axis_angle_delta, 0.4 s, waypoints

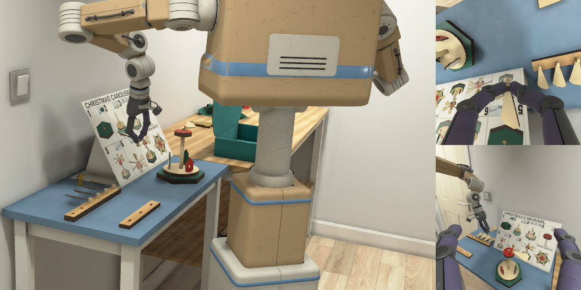R 400 -111 1252, 12 99 -7, 99 -12 -2, 126, tips 0 -74 146, 0 74 147. L 310 325 979, 24 -5 -97, -59 78 -19, 0, tips 0 8 145, 0 -8 146. Base. Camera -1459 659 1467, 91 -31 -27, -30 -95 7

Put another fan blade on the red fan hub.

right position: 0.0 -0.1 0.0; rotation: 0.53 -0.85 0.04 0.1
left position: 9.7 -11.6 3.0; rotation: -0.08 -0.71 -0.70 11.6; thumb: 0.0 -2.4 -1.4; index: 0.0 3.5 -2.4
base: 0.0 0.0 0.0
